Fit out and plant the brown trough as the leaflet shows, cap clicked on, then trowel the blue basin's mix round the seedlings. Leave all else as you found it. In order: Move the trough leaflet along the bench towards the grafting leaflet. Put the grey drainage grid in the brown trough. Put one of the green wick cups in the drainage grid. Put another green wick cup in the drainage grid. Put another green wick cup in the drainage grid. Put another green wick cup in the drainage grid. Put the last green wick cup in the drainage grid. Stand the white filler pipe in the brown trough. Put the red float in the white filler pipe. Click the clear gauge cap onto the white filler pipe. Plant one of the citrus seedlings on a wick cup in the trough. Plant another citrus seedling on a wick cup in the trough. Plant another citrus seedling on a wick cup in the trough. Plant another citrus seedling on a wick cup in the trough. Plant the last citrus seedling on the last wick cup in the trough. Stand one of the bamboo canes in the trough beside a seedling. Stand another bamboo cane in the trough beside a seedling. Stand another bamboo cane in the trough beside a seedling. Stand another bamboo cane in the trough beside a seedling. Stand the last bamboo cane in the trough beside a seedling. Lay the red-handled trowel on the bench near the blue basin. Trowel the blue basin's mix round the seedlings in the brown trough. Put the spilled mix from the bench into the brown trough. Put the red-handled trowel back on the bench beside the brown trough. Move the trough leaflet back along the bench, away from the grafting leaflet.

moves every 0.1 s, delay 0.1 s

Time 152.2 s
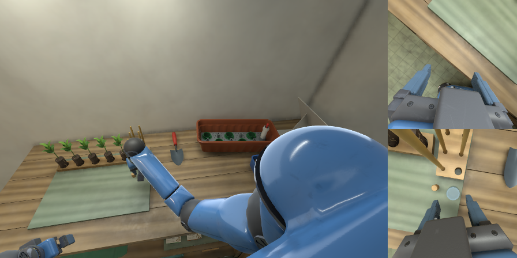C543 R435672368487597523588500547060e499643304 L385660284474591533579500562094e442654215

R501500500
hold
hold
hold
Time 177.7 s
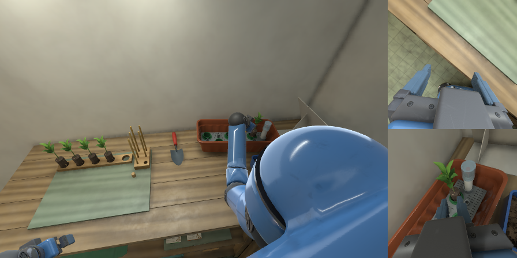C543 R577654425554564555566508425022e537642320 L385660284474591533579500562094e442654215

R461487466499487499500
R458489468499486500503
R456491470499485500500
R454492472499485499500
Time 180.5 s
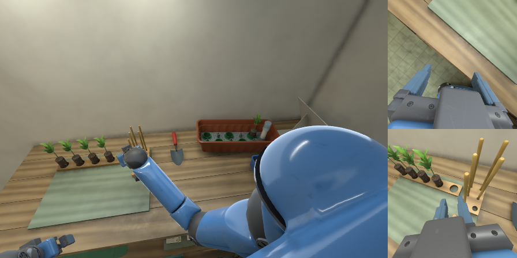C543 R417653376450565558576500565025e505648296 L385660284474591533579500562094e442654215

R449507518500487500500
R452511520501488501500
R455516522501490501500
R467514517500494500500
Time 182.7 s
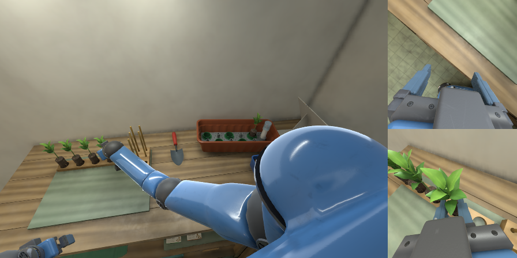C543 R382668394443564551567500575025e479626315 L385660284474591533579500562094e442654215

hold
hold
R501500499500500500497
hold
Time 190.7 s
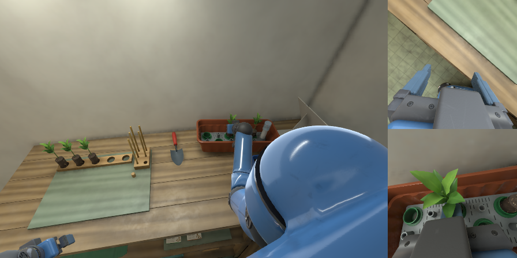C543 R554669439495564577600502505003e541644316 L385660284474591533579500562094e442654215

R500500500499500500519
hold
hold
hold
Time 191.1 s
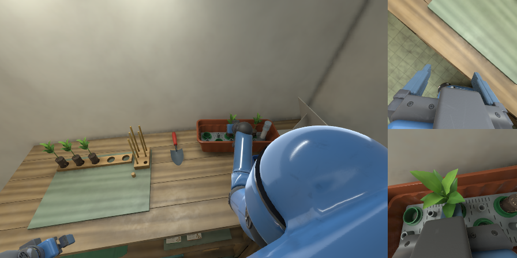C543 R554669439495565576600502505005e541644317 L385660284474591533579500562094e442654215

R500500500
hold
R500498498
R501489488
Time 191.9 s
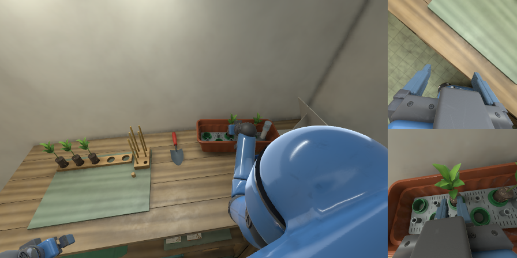C543 R552660427494564576600502507022e540647310 L385660284474591533579500562094e442654214

R457482479500493500500
R449486489500492500500
R446489496500492500500
R444495497500492500500
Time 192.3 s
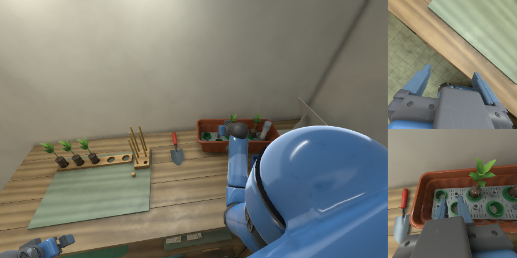C543 R534653419486564575599501517025e535650304 L385660284474591533579500562094e442654215

R444501495500492500500
R445505492500493500500
R450505491500494500500
R470503494500496500500
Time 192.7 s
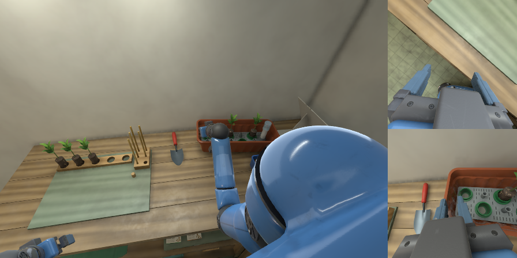C543 R509653417479564573596501527025e530650302 L385660284474591533579500562094e442654215

R491501498
hold
hold
hold
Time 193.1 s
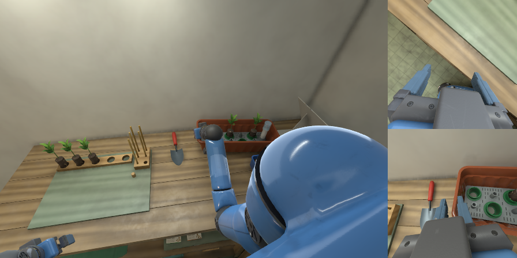C543 R504654416477564573596501530025e528650302 L385660284474591533579500562094e442654215

R500499500
R500498500
R501498500
hold
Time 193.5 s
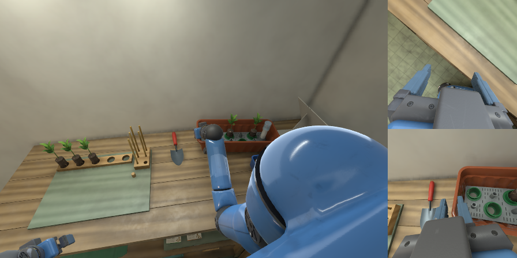C543 R504654416477564573595501530025e528650302 L385660284474591533579500562094e442654215

hold
hold
hold
B503506500
B509516500
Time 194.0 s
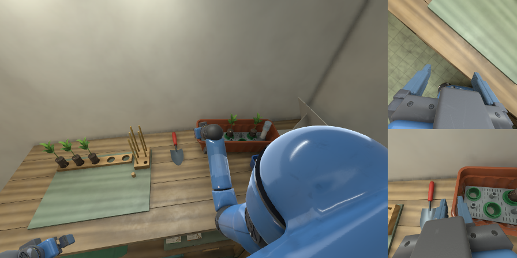C543 R504653416477564573595501530025e528650302 L385660284474591533579500562094e442654215

B516528500
B521537500
B525545500
R497499499500500500500 B528550501
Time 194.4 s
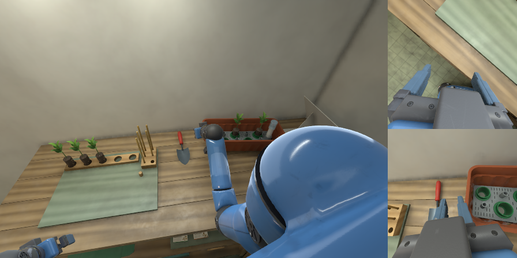C543 R504654416477564573595501530025e527650302 L385660284473590533579500562094e440654214

B530553501
R501500500 B530553500
B528550499
B525545500
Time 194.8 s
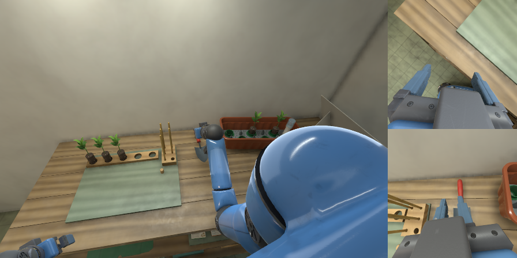C543 R504653416476564573595501530025e528650302 L385660284474591533579500562094e442654215

B521538501
B516529500
B510518500
B504507500
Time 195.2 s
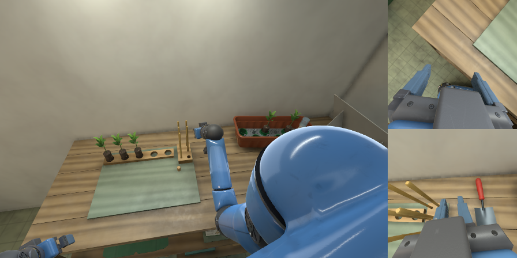C543 R505653416477564573595501530025e530650302 L386661284474591534579499562094e443654215

hold
hold
hold
hold
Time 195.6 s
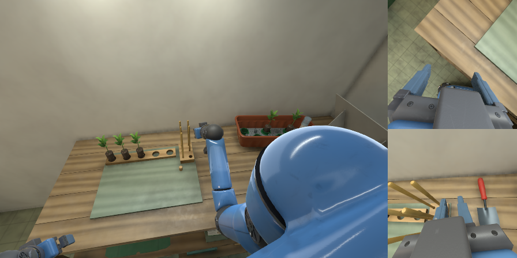C543 R504654416476564573595501530025e527650302 L385660284474590533579500562094e441654214

hold
R495491480500498500500
R492482460500496500500
R490479453500495500500
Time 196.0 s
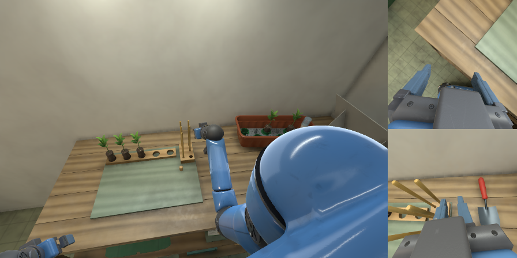C543 R504652412476564572595501531025e529651299 L385660284474591533579500562094e442654214

R486480453500494500500
R477483456500493500500
R468488461500492500500
R460494469500492499500
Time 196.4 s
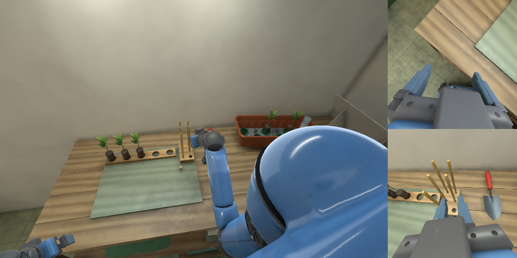C543 R496643392469564570592501539025e528653289 L385660284474590533579500562094e441654215

R453499477500493500500
R450504486500493500500
R449508494500493500500
R448511501499494500500
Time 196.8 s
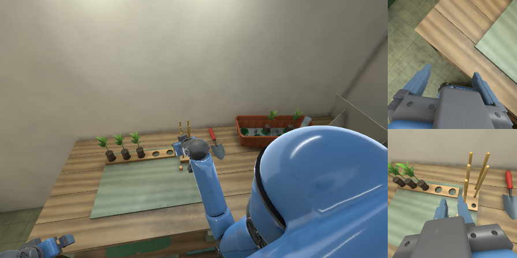C543 R477642382463564567587500549025e526654286 L385660284474591533579500562094e442654215

R449513506500495500500
R450514509500495500500
R451515511500495500500
R452515514500495501500
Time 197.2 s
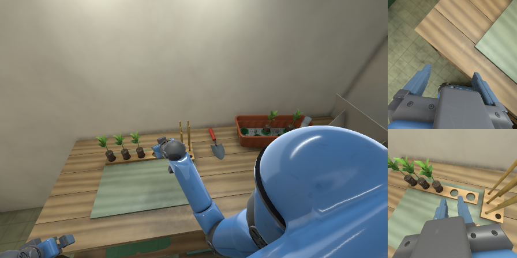C543 R454648384458565564583500556025e519652292 L385660284474591533579500562094e442654214

R455517516500496501500
R459522519500497500500
R465525519500497500500
R479516512
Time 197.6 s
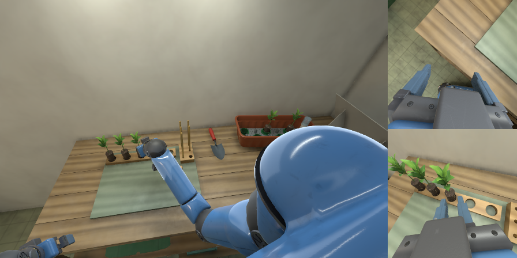C543 R434657391454565561580500560025e510648300 L385660284474591533579500562094e442654215

R494505504
hold
hold
hold
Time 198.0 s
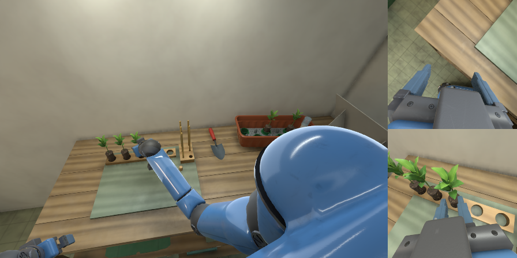C543 R428661394453565560579500562025e507646302 L385660284474591533579500562094e442654214

hold
hold
R500501501
hold
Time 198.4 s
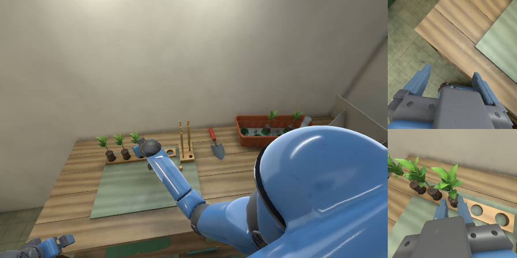C543 R428661394453564560579500562025e507647302 L385660284474591533579500562094e442654214

hold
hold
R496505506
R492512511
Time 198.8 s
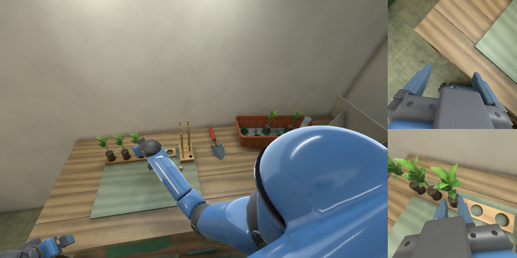C543 R428661395453564560579500562025e507646302 L385660284474591533579500562094e442654215

R491513512
R492511511
R492510510
R493509508
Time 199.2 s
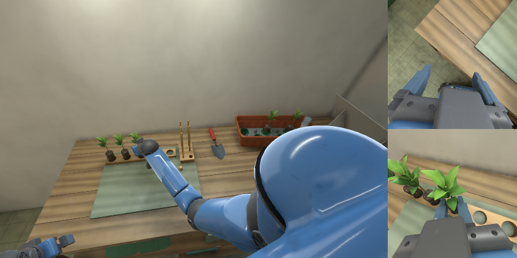C543 R424667400453565560579500562025e504644305 L385660284474591533579500562094e442654214

R496505505
hold
hold
R501500499500500500497
hold
